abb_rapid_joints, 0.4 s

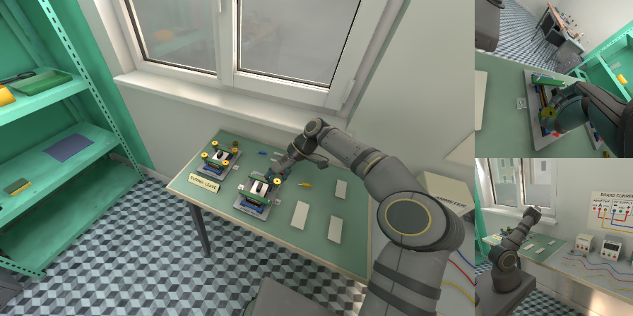R joints 9 48 50 72 1 79 -99, 439 251 61, 0 0 -100, -66 75 0, 19, tips 14 22 104, 18 54 105, 4 54 105. Torso joints 440. Base. Head 26 45. Camera 12 194 592, 63 31 -71, 44 -90 0
MoveAbsJ [8.5,48.1,50.4,71.8,1.4,79.2,-98.9], vmax, fine, tool0;
g_MoveTo 18.8;
Set_thumb [13.5,22.3,104.5];
Set_index [18.0,53.7,105.1];
Set_middle [3.6,53.7,104.7];
Set_torso [440.4];
Set_base [0.0,0.0,0.0];
Set_head [26.3,45.5];

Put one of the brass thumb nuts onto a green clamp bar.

MoveAbsJ [18.5,22.6,47.7,105.1,19.2,35.3,-63.1], vmax, fine, tool0;
g_MoveTo 3.9;
Set_thumb [13.7,33.0,101.5];
Set_index [17.0,47.7,103.1];
Set_middle [3.6,51.6,104.7];
Set_head [26.2,45.5];
